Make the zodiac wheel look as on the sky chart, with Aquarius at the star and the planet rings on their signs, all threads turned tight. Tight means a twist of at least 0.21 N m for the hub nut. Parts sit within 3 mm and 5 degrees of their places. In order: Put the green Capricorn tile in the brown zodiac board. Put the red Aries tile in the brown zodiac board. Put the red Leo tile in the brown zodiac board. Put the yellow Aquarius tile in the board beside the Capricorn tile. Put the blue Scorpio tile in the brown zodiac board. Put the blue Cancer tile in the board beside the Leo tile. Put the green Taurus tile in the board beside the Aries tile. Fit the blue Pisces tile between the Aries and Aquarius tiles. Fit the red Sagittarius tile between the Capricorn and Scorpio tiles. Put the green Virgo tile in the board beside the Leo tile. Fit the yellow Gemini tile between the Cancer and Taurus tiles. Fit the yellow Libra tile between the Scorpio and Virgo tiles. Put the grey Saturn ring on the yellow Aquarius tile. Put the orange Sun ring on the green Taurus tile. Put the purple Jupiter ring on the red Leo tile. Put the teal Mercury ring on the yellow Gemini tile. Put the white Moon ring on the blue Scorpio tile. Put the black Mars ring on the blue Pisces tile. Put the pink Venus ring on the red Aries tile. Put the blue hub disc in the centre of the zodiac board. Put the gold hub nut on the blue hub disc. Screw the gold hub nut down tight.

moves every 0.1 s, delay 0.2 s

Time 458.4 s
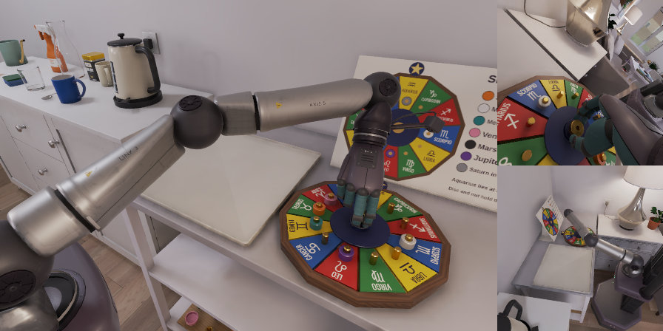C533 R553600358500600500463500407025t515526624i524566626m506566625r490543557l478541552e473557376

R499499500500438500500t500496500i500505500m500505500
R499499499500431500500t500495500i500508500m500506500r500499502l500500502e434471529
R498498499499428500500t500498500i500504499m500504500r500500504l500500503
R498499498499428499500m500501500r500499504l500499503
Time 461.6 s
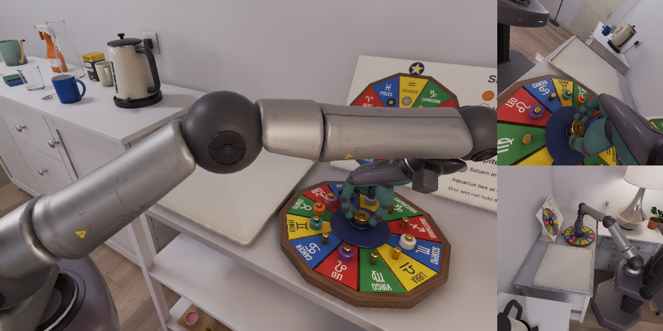C533 R553601358500600500422500563028t515525625i524567625m506568625r490540566l478539560e491540330

R499500500500511500500t500506498i499498499m500499499
R500500499500520500500t501511498i499498499m500497499r500500497l501500497
R500500499500535500500t501510498i499499499m500497499
R499499500500551500500t502507499e469453494
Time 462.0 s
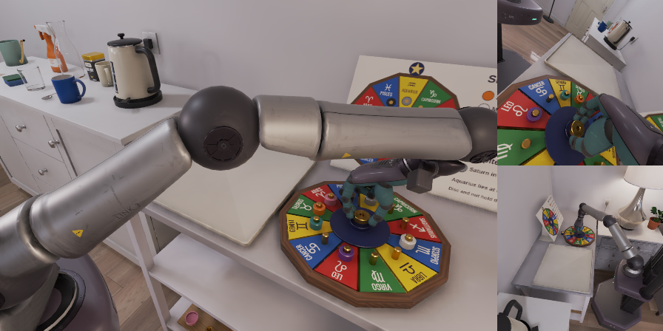C533 R553601358500600500430500571026t514526624i524566626m506567625r490540565l479539559e489537329

R499499500500562499500i499497499r500500497l500500498
R498499500500568499500l500501498
R498499499500569499500t502508498i499496499r500500497
R498498499501570499500m500497499r499501498l500501498
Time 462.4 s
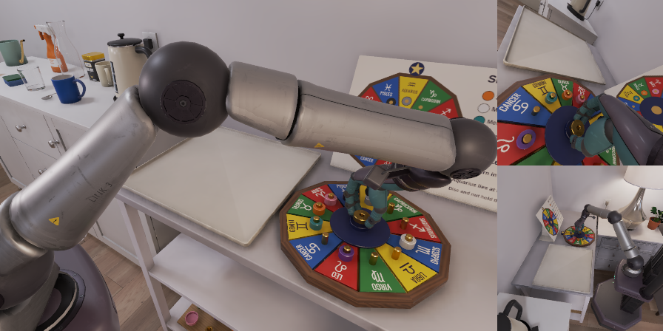C533 R553601359500600499483501599026t515526625i524566625m506567625r491540561l479539556e479521327

R499499499501570499500t502509498r499501498l500501498e449463518
R498499499500570499500
R498499499500568499500r500501498l500501498
R498499499500566499500
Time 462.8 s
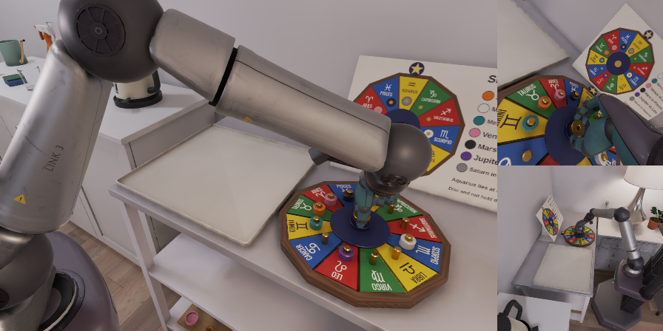C533 R553601359499600500556501583025t515526624i524566625m506567625r490541559l478541553e463509332

R499499499500564499500e460502562
R499499499499562499500
R499499500499562499500
R500498500499563499500t501506499m499495499
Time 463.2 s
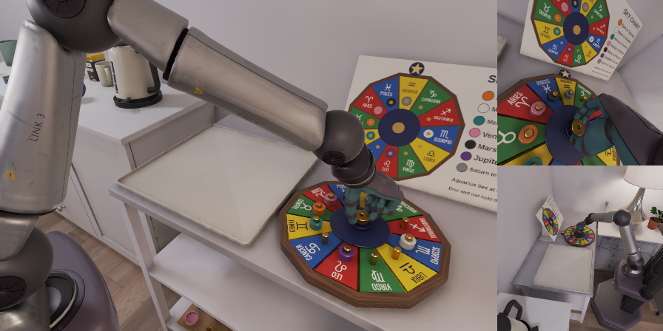C533 R553601358498600501594502533025t515527624i524567626m507568625r490542558l478541552e453506343

R500496501498565498500e476579600
R500496501498567498500
R500496501497569499500
R499496501498570499500i499494499m500498499
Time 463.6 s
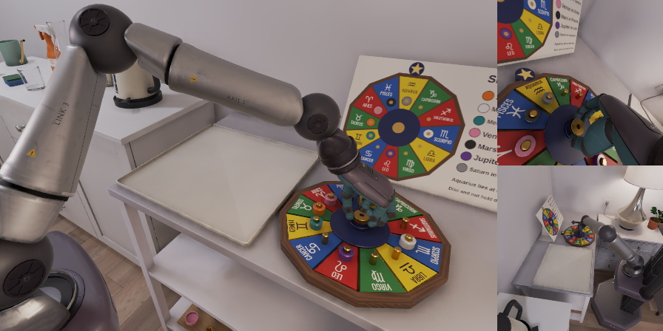C533 R553601358498600502590502456025t516526625i524567626m506566625r490542558l478541552e443527379

R499497501498570500500
R499498500498570500500
R499499500498570501500e564543481
R499499500498571501500
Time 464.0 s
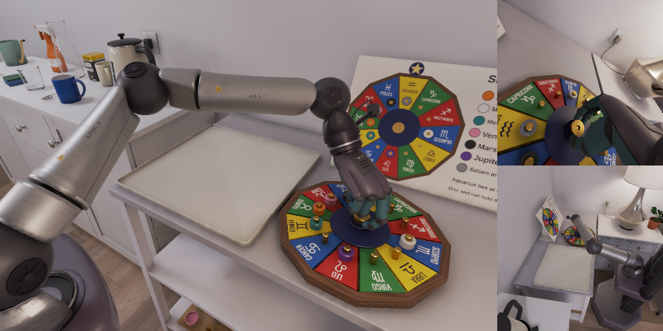C533 R553601359501600502535502406025t515526625i524566626m506566625r490542558l478541552e452548387

R498499499498561502500
R498499499499540502500
R498499499499520502500
Rt503508498
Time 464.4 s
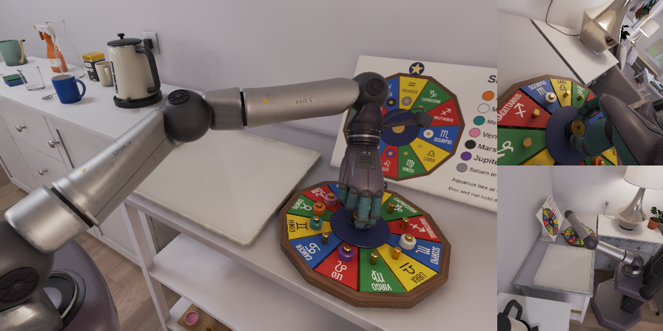C533 R553601359501600500473501404025t514526625i524566626m506567626r490542558l478541552e468556380

R498499499
hold
Rt501506499i499496499
R499499499500498500500t500503500i500499500m500499500
